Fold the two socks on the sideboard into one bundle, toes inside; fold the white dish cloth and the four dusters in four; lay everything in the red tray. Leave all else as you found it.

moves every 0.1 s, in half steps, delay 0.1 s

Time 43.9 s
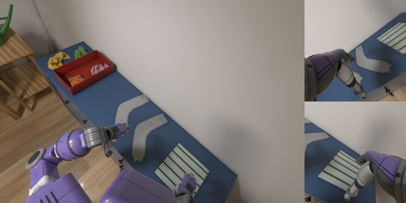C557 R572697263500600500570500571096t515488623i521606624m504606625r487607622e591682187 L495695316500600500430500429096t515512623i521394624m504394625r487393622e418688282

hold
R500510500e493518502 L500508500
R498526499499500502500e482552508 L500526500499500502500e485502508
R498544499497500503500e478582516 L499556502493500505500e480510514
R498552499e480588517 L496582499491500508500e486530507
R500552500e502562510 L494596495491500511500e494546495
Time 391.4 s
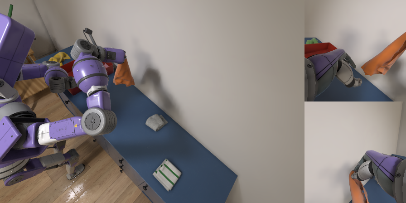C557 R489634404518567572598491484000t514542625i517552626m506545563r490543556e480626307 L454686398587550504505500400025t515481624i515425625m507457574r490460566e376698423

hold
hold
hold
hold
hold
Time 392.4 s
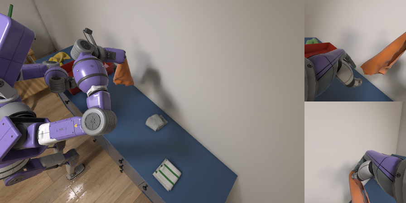C557 R489634404518567572598491484000t514542625i517552626m506545563r490543556e480626307 L454686398587550504505500400025t515481624i515425625m507457574r490460566e376698423

hold
hold
hold
hold
hold
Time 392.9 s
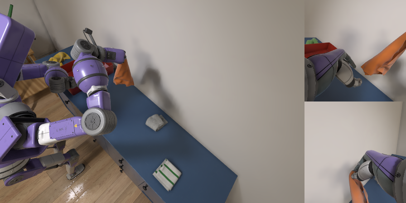C557 R489634404518567572598491484000t514542625i517552626m506545563r490543556e480626307 L454686398587550504505500400025t515481624i515425625m507457574r490460566e376698423

hold
hold
L511494499500502500500t500496500i500504500
L524488500500504500500t500495500
L527484500501506498500i500504500
L527484500501508498500t500499500i500501500
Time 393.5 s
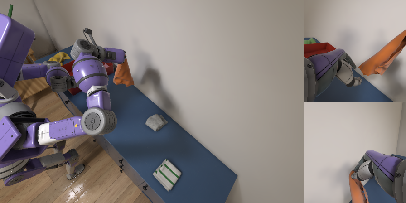C557 R489634404519567572598491484000t514542625i517552626m506545563r490543556e480626307 L459684398587549502503500400019t515477624i515429625m507457574r490460566e378697423

L527484500500508500500t500495499i501506499m500500499r500500499
L527484500500506500500t500499500i500502500m500499500r500500501
L527486500500506497500t500496499i500504499r500500499
L527486500500506497500t501490498i501510498m500500498r500500498e509486502
L527484500500506500500t500499500i500501500m500500501r500500499
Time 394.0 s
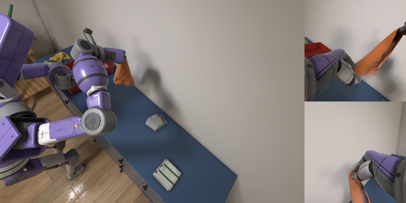C557 R489634404519567572598491484000t514542625i517552626m506545563r490543556e480626307 L465680398587549497497500400014t515473624i515433625m507456574r490460566e380695422

L526486501500506500500t500495499i501505499m500500499r500500499
L523492501500506497500t499506502i499494502m500500502r500500502
L518496500500506497500
L516500500500506497500i499495501
L516500500t500502500
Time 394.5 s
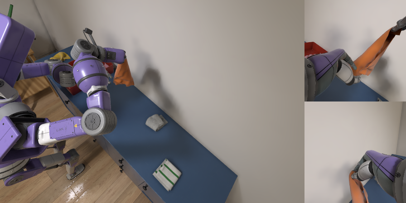C557 R489634404519567572598490484000t514542625i517552626m506545563r490543556e480626307 L472678398587548492492500400014t515473625i515432626m507457574r490460566e382692422

L517500502500504500500
L518500500500504500500
L517500499
L514500496500502497500
L514500496
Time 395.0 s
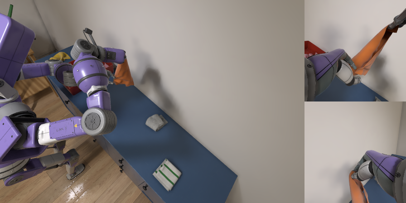C557 R489634404519567572598491484000t514542625i517552626m506545563r490543556e480626307 L476678397588547490488500401015t515474624i515432625m507457574r490460566e383692422

L514500496500500500500
L517500496e511490496
L515500495
L514500496
L514500496
